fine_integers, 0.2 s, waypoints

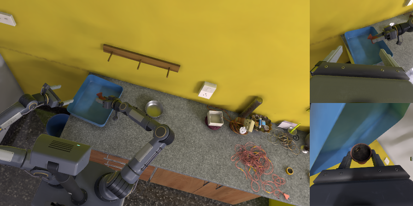R 560 73 103, 33 82 -47, -67 55 49, 54. L 453 246 252, 71 -45 -54, -54 -84 0, 110. Camera -190 -248 1576, 49 -1 -87, 23 -96 14
55968,7340,10329,-6625,21488,10493,5429,45281,24627,25190,24411,-7207,13322,10994

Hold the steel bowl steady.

55922,7343,10388,-8241,20014,9713,4946,45280,24583,25185,24385,-7283,13148,10994
